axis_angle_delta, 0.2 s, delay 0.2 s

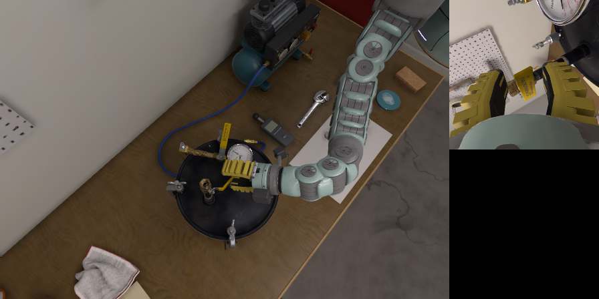R 695 329 439, 88 -29 -37, -29 29 -91, 42. Camera 736 533 1112, -4 -38 -92, -99 11 0

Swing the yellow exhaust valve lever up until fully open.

position: 1.5 -0.6 -0.6; rotation: 0.68 0.60 0.42 0.1; gripper: 3.3
